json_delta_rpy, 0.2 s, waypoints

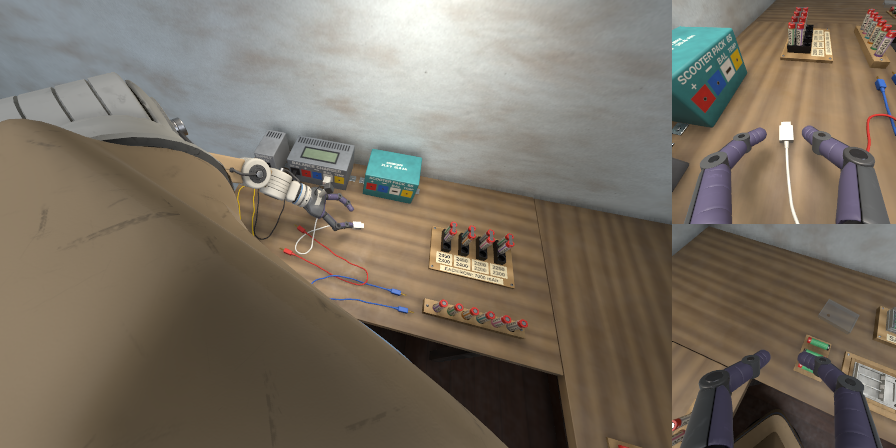R 425 -377 1018, 52 -37 -77, -58 -82 0, 31, tips 0 -24 146, 0 24 146. L 359 333 875, 59 -57 -58, -70 -72 0, 41, tips 0 29 146, 0 -28 147. Base. Head 49 59. Camera 59 52 1512, 34 39 -86, 75 -66 0

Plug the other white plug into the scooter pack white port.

{"right": {"position": {"x": 0.3, "y": -0.8, "z": -0.5}, "rotation": {"roll": 0.2, "pitch": -0.2, "yaw": -0.3}, "thumb": {"thumb_x": 0.0, "thumb_y": 0.7, "thumb_z": -0.5}, "index": {"index_x": 0.0, "index_y": 0.3, "index_z": 0.1}}, "left": {"position": {"x": -1.4, "y": -2.5, "z": -1.0}, "rotation": {"roll": 0.2, "pitch": 0.5, "yaw": -0.6}, "thumb": {"thumb_x": 0.0, "thumb_y": -0.6, "thumb_z": 0.3}, "index": {"index_x": 0.0, "index_y": 1.5, "index_z": -0.9}}, "base": {"forward": 0.0, "left": -0.1, "turn_left": -0.1}, "head": {"pan": -0.1, "tilt": 0.0}}
